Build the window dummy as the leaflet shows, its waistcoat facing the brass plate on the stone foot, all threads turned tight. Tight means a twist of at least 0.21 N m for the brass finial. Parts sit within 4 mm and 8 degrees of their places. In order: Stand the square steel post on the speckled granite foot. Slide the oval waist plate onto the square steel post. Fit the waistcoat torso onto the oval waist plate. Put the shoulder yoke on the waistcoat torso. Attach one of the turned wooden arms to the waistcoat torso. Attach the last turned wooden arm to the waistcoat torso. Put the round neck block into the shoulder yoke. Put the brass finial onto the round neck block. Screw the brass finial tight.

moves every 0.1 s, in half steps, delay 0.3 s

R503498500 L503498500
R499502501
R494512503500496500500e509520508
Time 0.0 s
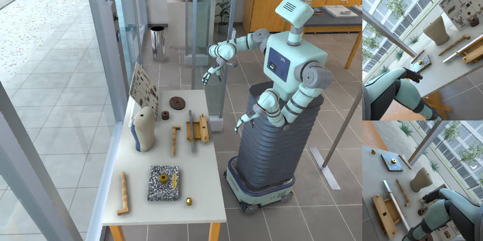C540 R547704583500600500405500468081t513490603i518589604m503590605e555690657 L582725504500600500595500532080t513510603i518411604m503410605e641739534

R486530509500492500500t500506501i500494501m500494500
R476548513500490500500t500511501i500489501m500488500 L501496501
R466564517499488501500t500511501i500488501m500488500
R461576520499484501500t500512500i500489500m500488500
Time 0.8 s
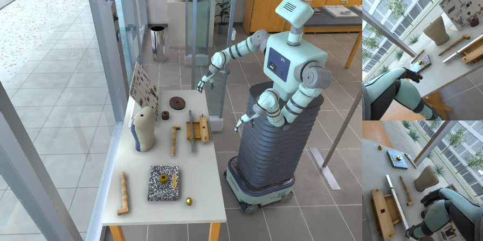C540 R537722587501600500410501456059t513503605i518575606m503575605e566708664 L582725504501600500595500532080t513510603i518411604m503410605e641739534

R473552513500490503500t501515498i500491499m500496499
R483534509501492501500t500501500i500496500m500496500
R493516504500496500500i500498500m500499500
R499504501t501511497i500491498m500494499
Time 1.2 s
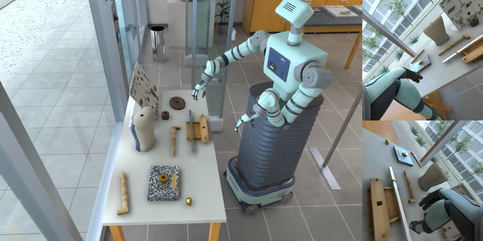C540 R529738591500600500416500446038t513515605i518565606m503565605e574714670 L582725504501600500595500532080t513510603i518411604m503410605e641739534

Rt500499500i500500499m500498500
Rt500499500i500501500m500498500
hold
Ri500502501
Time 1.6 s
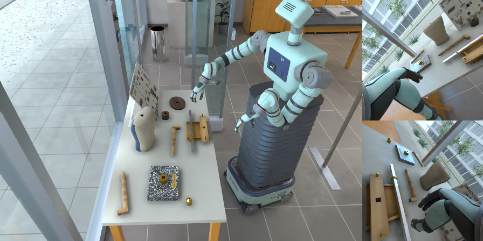C540 R527742592500600500417500444022t513524603i518556604m503560605e575715672 L582725504501600500595500532080t513510603i518411604m503410605e641739534

hold
R504492499
hold
hold
hold
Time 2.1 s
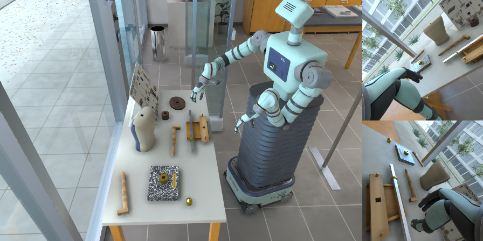C540 R527742592500600500417500444030t513518604i518561605m503560605e575715672 L582725504501600500595499532080t513510603i518411604m503410605e641739534

L499496501500504500500
L482496516497518500500
L454496544493544499500
L427496577487574496500
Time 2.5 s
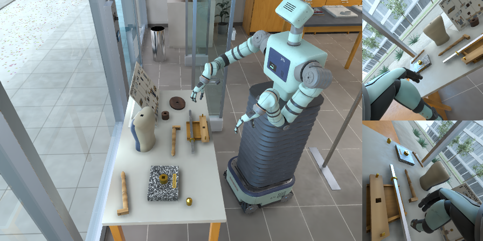C540 R527741592500600500417500444030t513518604i518561605m503560605e575715672 L582725504501600500595499532080t513510603i518411604m503410605e641739534

L412496610482604496500
L411498640479628496500
L422506656476646496500e430460468
L445518662476656493500e425450463
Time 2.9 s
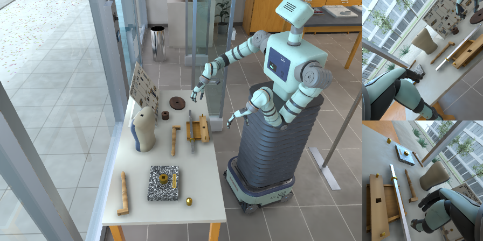C540 R527741592500600500417500444030t513518604i518561605m503560605e575715672 L573725514502600494600498500080t513510603i518411604m503410605e636737532

L470532650479658490500e420440464
L491544620486650483500e423434470
L505550583493636479500e428426474
L512548545501618473500e433424477
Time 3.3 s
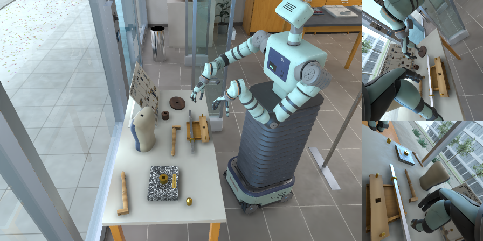C540 R527741592500600500417500444030t513518604i518561605m503560605e575715672 L555727546491597477549485414080t513510603i518411604m503410605e621728525

L510540510508592472500e443424481
L501528484514568474500e452428484
L491514469515546479500e462432488
R504498499 L487504465514528486500e470444490
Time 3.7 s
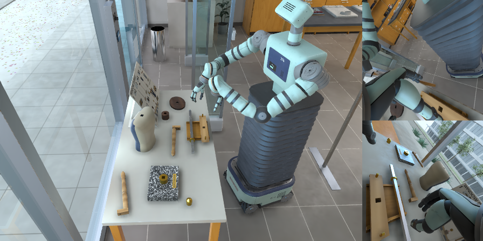C540 R527741592500600500417500444030t513518604i518561605m503560605e575715672 L555738565486598483450478416080t513510603i518411604m503410605e605713520

L488496469511518491500e479458493
L493494479507510496500e487472499
L497494489504504499500
L501496496
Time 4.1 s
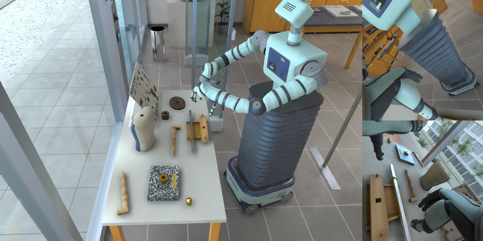C540 R527742592500600500417500444030t513518604i518561605m503560605e575715672 L553743561498600496420496440080t513510603i518411604m503410605e597698516

hold
hold
hold
hold
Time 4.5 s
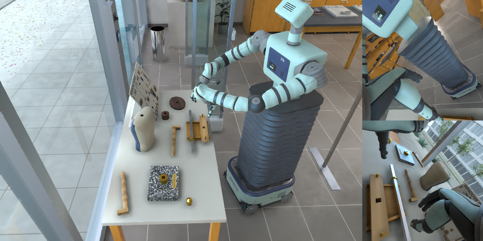C540 R527742592500600500417500444030t513518604i518561605m503560605e575715672 L552742558500600500417500444080t513510603i518411604m503410605e595695516

hold
L506494497
hold
L504496499
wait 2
B501502497
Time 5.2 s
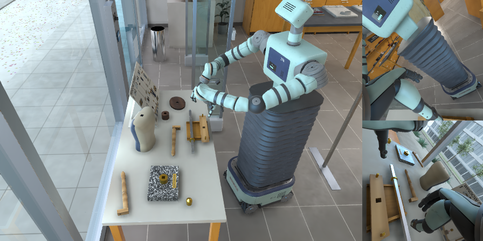C540 R527742592500600500417500444030t513518604i518561605m503560605e575715672 L552742558500600500417500444080t513510603i518411604m503410605e595695515

B506509487
B512519474
B518529461
B524537450
B529544440
